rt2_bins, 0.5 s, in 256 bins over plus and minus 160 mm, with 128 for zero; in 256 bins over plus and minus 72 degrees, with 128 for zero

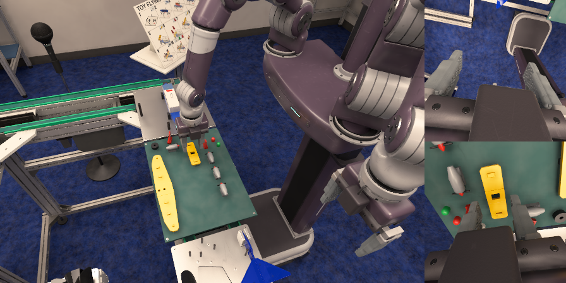R 416 -54 991, 0 -1 -100, 100 -1 0, 45. L 252 400 1234, 0 0 -100, 0 -100 0, 94. Base. Camera 563 522 1685, -23 -62 -75, -95 32 3

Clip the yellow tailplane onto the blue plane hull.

0 128 128 122 128 128 128 132 128 127 128 128 128 128 0 128 128 128
